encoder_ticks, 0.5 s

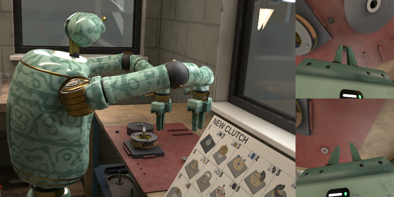R joints 120 15 -115 71 -94 93 -99, 590 -96 110, -1 0 -100, 86 51 0, 32. L joints 109 19 -101 99 125 -97 64, 479 45 68, 0 0 -100, 70 71 0, 14. Torso joints 254. Base. Camera -57 -1375 571, 31 92 -24, 95 -30 5
3408,2219,743,2859,978,3109,927,32,3290,2268,902,3175,3474,944,2771,14,254,0,0,2048

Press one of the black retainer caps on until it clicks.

3407,2219,743,2858,978,3109,926,32,3351,2142,909,3207,3527,964,2908,7,254,0,0,2048
